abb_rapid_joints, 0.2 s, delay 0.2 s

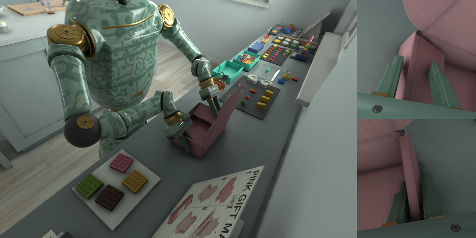R joints 79 33 -94 117 54 -100 122, 531 -106 810, 66 0 -75, 0 -100 0, 15. L joints 45 33 -50 124 48 -96 97, 534 111 850, 68 -22 -70, 0 -96 29, 37. Torso joints 241. Base. Camera 732 -547 1389, -38 63 -67, 81 58 8
T_ROB_R: MoveAbsJ [78.7,33.4,-94.2,117.4,53.8,-99.7,121.6], vmax, fine, tool0;
T_ROB_R: g_MoveTo 15.4;
T_ROB_L: MoveAbsJ [45.2,33.2,-50.0,123.9,47.7,-96.4,97.0], vmax, fine, tool0;
T_ROB_L: g_MoveTo 37.3;
Set_torso [241.1];
Set_base [0.0,0.0,0.0];

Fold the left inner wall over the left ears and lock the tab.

T_ROB_R: MoveAbsJ [77.6,32.9,-95.1,116.4,50.3,-99.2,122.6], vmax, fine, tool0;
T_ROB_L: MoveAbsJ [47.0,28.0,-55.1,119.8,45.3,-108.1,97.2], vmax, fine, tool0;
T_ROB_L: g_MoveTo 37.1;
Set_torso [240.2];
Set_base [0.0,0.1,0.0];
